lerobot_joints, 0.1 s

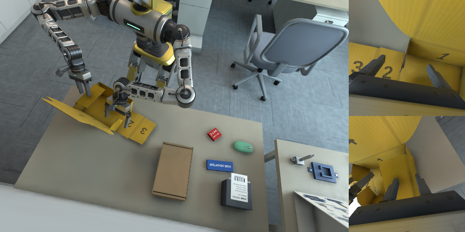R joints 83 46 -92 119 66 -67 78, 441 -105 103, 35 24 -91, 2 -97 -24, 45. L joints 72 37 -87 113 46 -82 79, 475 113 65, 47 0 -88, 1 -100 0, 110. Torso joints 337. Base. Camera 727 512 916, -45 -16 -88, -49 87 9
{"right_j1.pos": 83.5, "right_j2.pos": 46.4, "right_j3.pos": -92.4, "right_j4.pos": 119.3, "right_j5.pos": 66.0, "right_j6.pos": -67.2, "right_j7.pos": 78.5, "right_grip.pos": 41, "left_j1.pos": 72.0, "left_j2.pos": 37.3, "left_j3.pos": -87.2, "left_j4.pos": 113.0, "left_j5.pos": 46.3, "left_j6.pos": -81.7, "left_j7.pos": 78.7, "left_grip.pos": 100, "t1.pos": 336.8, "forward.pos": 0.0, "left.pos": 0.0, "turn_left.pos": 0.0}

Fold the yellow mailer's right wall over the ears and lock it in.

{"right_j1.pos": 83.2, "right_j2.pos": 46.2, "right_j3.pos": -92.8, "right_j4.pos": 119.0, "right_j5.pos": 66.0, "right_j6.pos": -67.3, "right_j7.pos": 78.2, "right_grip.pos": 41, "left_j1.pos": 72.1, "left_j2.pos": 37.5, "left_j3.pos": -87.1, "left_j4.pos": 113.1, "left_j5.pos": 46.5, "left_j6.pos": -81.8, "left_j7.pos": 78.7, "left_grip.pos": 100, "t1.pos": 336.6, "forward.pos": 0.1, "left.pos": 0.0, "turn_left.pos": 0.0}
